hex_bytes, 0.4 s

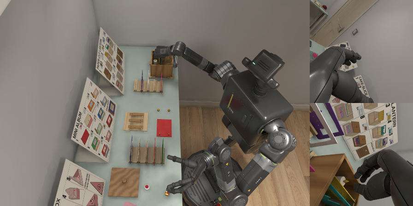R 44 1227 1350, -10 81 58, -99 -9 -4, 6, tips 15 36 124, 23 57 126, 6 57 125, -10 41 60, -22 40 54. L 69 896 375, -100 0 3, 3 5 100, 96, tips 15 12 123, 21 -106 124, 4 -106 125, -13 -107 122, -28 -104 102. Base. Camera 1393, 1 79 61, 100 -1 0

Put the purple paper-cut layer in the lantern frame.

AEEB2064981F7C3806F068008008008008008008008008008027F483E7FB80D82C7FA7FC80D800800800000800800800800800800800800800800800800800800800800800800
